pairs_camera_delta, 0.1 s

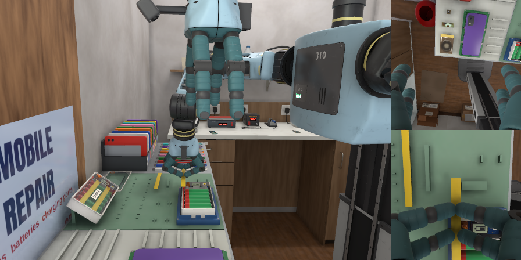R -35 134 833, -3 88 47, 100 1 4, 0, tips 19 -7 109, 19 7 109, -19 9 109, -19 -9 109. L 19 -38 371, -1 98 20, -12 -20 97, 112, tips 19 66 131, 19 -66 131, -19 -66 131, -19 66 131. Base. Camera 351, 1 -98 -20

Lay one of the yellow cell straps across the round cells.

R: position x=+37 y=+13 z=-57 rotation rx=-0.1 ry=+0.1 rz=-0.4 thumb thumb_x=+0 thumb_y=+1 thumb_z=+0 index index_x=+0 index_y=-1 index_z=-1 middle middle_x=+0 middle_y=-2 middle_z=-2 ring ring_x=+0 ring_y=+2 ring_z=-2 | L: position x=+0 y=+0 z=+0 rotation rx=+0.0 ry=+0.0 rz=+0.1 | base forward=+0 left=+0 turn_left=+0.0
